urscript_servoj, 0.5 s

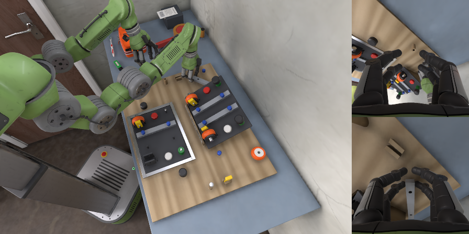R joints 18 26 54 20 43 -123 28, 608 -371 44, 0 0 -100, 100 -6 0, 7, tips 18 -13 144, 18 10 145, -18 16 147, -18 -18 147. L joints -36 32 58 22 62 -129 -99, 526 -203 167, -3 -31 -95, 100 -9 0, 37, tips 18 26 146, 18 -26 147, -18 -26 147, -18 26 147. Torso joints 624. Base. Camera -25 -656 856, 41 27 -87, 43 -90 -8
servoj([0.3162, 0.4579, 0.9346, 0.3411, 0.7477, -2.1521, 0.4912]) # right
rq_move(240) # right
set_thumb([0.018, -0.013, 0.144]) # right
set_index([0.018, 0.010, 0.145]) # right
set_middle([-0.018, 0.016, 0.147]) # right
set_ring([-0.018, -0.018, 0.147]) # right
servoj([-0.6202, 0.5625, 1.0133, 0.3882, 1.0830, -2.2466, -1.7236]) # left
rq_move(181) # left
set_thumb([0.018, 0.026, 0.146]) # left
set_index([0.018, -0.026, 0.147]) # left
set_middle([-0.018, -0.026, 0.147]) # left
set_ring([-0.018, 0.026, 0.147]) # left
set_torso([0.624])
set_base([0.000, 0.000, 0.0000])

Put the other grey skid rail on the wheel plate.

rq_move(255) # right
set_thumb([0.018, 0.005, 0.134]) # right
set_index([0.018, -0.014, 0.130]) # right
set_middle([-0.018, -0.017, 0.129]) # right
set_ring([-0.018, 0.015, 0.130]) # right
set_thumb([0.018, 0.027, 0.146]) # left
set_index([0.018, -0.027, 0.147]) # left
set_middle([-0.018, -0.027, 0.147]) # left
set_ring([-0.018, 0.027, 0.147]) # left
set_base([0.000, 0.000, 0.0004])
